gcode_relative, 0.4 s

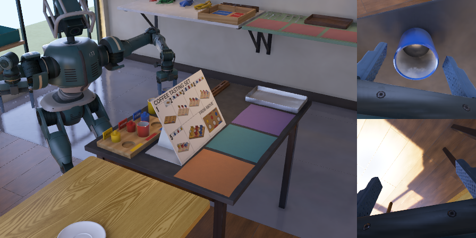R 284 -374 213, -1 -1 -100, 25 97 -1, 110. L 246 430 58, -1 0 -100, 6 100 0, 84. Base. Camera 1982 -775 1007, -71 52 -47, 59 80 0

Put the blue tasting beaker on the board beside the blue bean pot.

T2 G91 G1 X-0.3 Y-0.1 Z-9.2
